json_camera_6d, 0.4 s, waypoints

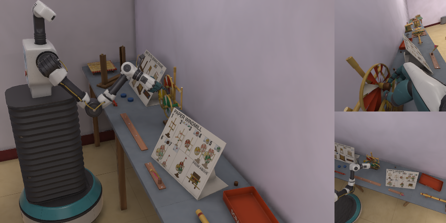R -24 -137 2113, 77 36 53, 37 44 -82, 12, tips 14 29 124, 16 66 125, 6 45 63, -10 43 56, -22 42 51. Base. Camera 1917, 1 -88 -47
{"arm": {"position": [-0.024, -0.137, 2.113], "rotation": [0.526, -0.825, -0.204, 0.368, 0.438, -0.820], "gripper": 0.012, "thumb": [0.014, 0.029, 0.124], "index": [0.016, 0.066, 0.125], "middle": [0.006, 0.045, 0.063], "ring": [-0.010, 0.043, 0.056], "little": [-0.022, 0.042, 0.051]}, "base": [0.000, 0.000, 0.000]}

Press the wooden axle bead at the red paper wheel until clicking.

{"arm": {"position": [-0.028, -0.137, 2.111], "rotation": [0.526, -0.825, -0.204, 0.368, 0.438, -0.820], "gripper": 0.013, "thumb": [0.015, 0.029, 0.124], "index": [0.015, 0.065, 0.125], "middle": [0.006, 0.044, 0.072], "ring": [-0.010, 0.041, 0.063], "little": [-0.021, 0.039, 0.058]}, "base": [0.000, 0.000, 0.000]}
